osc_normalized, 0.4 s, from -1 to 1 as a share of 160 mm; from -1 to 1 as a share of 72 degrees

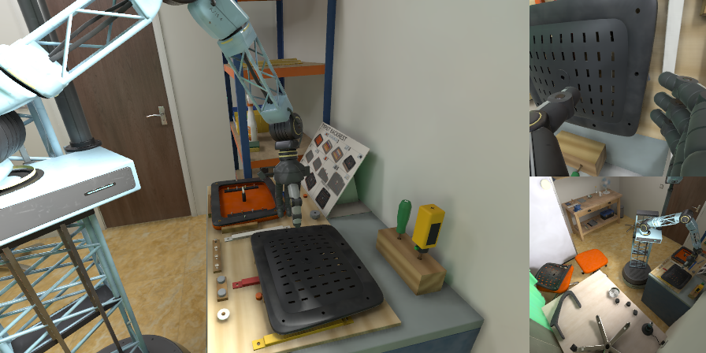R 390 581 111, 24 -24 -94, -68 65 -34, 105, tips 0 -65 176, 30 63 178, 0 63 178, -30 63 178. Base. Camera 798 -8 588, -60 68 -43, 77 64 -5

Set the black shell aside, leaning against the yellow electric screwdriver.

[0.010, -0.011, -0.057, 0.000, 0.000, 0.000, -0.38, 0.000, 0.000, 0.000, 0.000, 0.000, 0.000, 0.000, 0.000, 0.000, 0.000, 0.000, 0.000, 0.000, 0.000, 0.000]
